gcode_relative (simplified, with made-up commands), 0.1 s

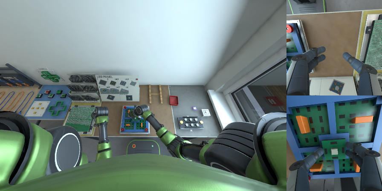R 374 81 902, 2 1 -100, 1 -100 -1, 53, tips 0 -35 145, 12 36 146, -12 35 146. L 333 352 977, 0 0 -100, 14 99 0, 44, tips 0 31 145, 12 -30 147, -12 -30 146. Base. Head 0 60. Camera 98 1 1815, 50 0 -87, 0 -100 0

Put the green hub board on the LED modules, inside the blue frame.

T1 G91 G1 X0.1 Y0.1 Z-1.6 A0.0 B0.0 C0.0 S39.0
T2 G91 G1 X0.0 Y0.0 Z0.0 A0.0 B0.0 C0.0 S44.1
